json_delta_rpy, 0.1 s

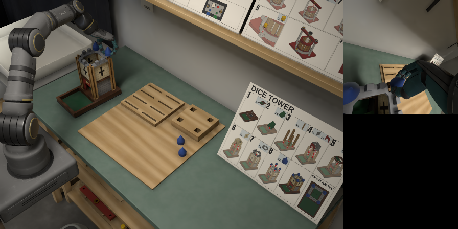R 556 208 221, 0 0 -100, 67 -74 0, 21, tips 14 22 104, 20 56 106, 5 55 105. Base. Camera -201 -939 1119, 51 53 -68, 71 -70 0

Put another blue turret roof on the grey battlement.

{"arm": {"position": {"x": 0.0, "y": -0.1, "z": -2.0}, "rotation": {"roll": -0.2, "pitch": -0.2, "yaw": 0.0}, "grip": 0.09}}
